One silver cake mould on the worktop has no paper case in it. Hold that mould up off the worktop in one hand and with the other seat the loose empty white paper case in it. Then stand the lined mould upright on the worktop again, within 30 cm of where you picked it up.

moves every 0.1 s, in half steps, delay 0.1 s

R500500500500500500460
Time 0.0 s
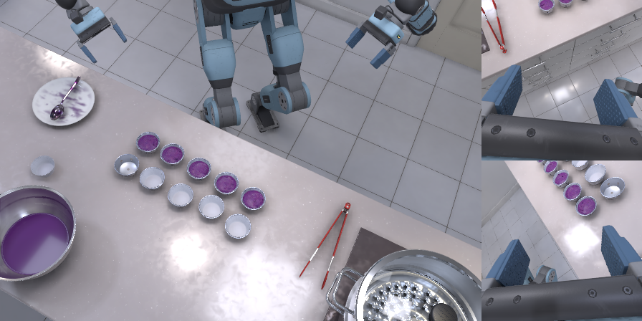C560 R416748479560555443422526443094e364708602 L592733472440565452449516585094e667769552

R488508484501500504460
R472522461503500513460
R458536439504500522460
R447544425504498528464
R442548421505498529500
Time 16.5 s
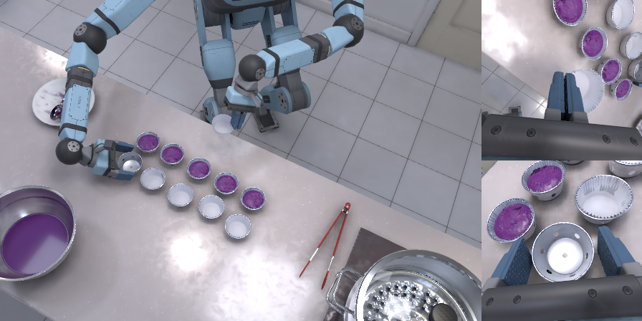C560 R430806421586550512514500401084e390773515 L507779440479586453406470487002e595757521

hold
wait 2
R500492500500500500493
R500478500500500500504
R500462500
R500448500
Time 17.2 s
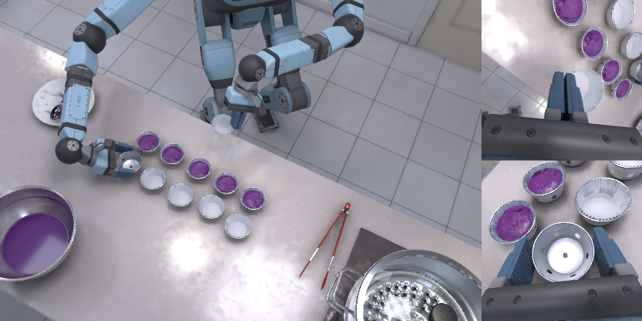C560 R430803421586550512514500401074e389772516 L507779440479586453406470487002e595757521

R510442503 L504496499
R528442506500502500500 L513492497
R550452512500504500500 L522488493500500497500
R572466518500506500500 L528484491
R584476521500506500500 L528482491500500497500
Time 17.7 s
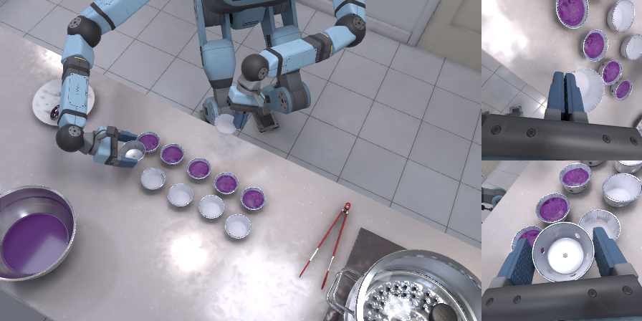C560 R436789423586550511512500401074e386768517 L510777439480586453405471486002e597756521

R591484523500506500500 L529482492499500496500
R594490523499506498500 L527486492
R593492522500506497500 L521490494500500497500
R593496522502506499500 L512494496
R593500522500506500500
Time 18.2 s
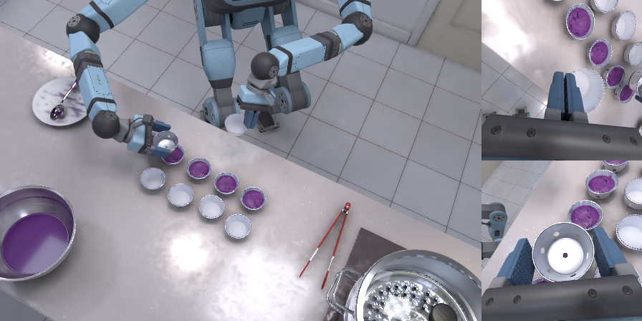C560 R461785429586550506506500400074e385769519 L517773437482586453405473487002e602754521

R591500523500506500500
R591500523500506500500e513506487
R591502523500506500500e516508485
R591502523499508498500
R582504520499506498500
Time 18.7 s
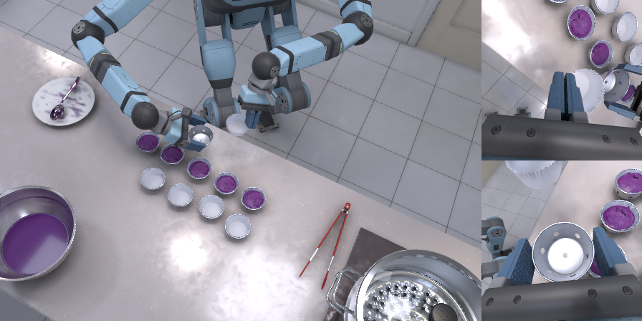C560 R489785436586550500500500400074e390773515 L518773437483587453404474486002e602753521

R562502515500504500500
R537500509
R515500503
hold
hold
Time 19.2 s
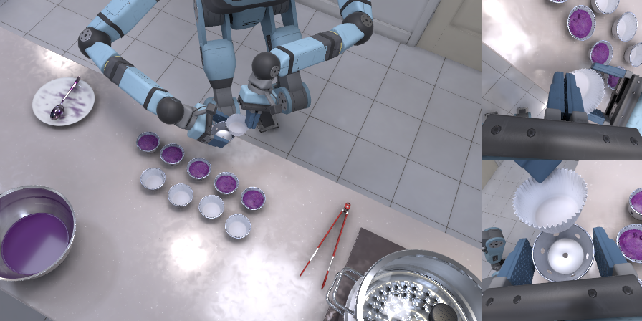C560 R501785439587550498497500400074e393775513 L518773437483587453404474486002e602753521

L482502499499500498500
L462506499496500495500
L456510501
L463514501
L477522500
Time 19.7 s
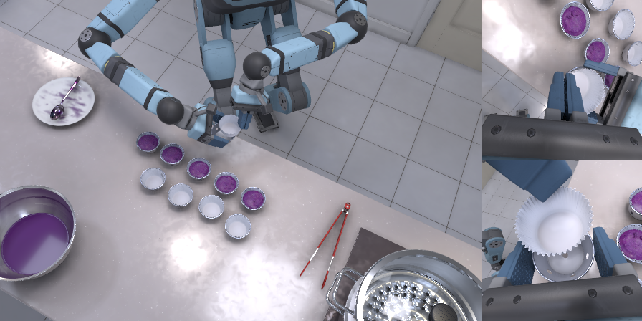C560 R501785439587550498497500400074e393775513 L511774437485586452404476487002e596752520

L488528501
L496528501
L497522500
L499514498
L500506500500500500532
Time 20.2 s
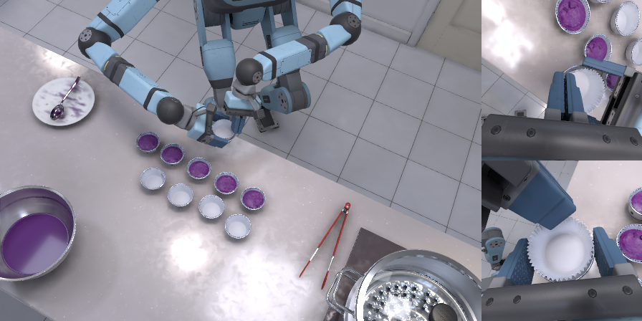C560 R501785439587550498497500400074e393775513 L508781437485586452404476487002e592755521

hold
hold
L500500500
hold
hold
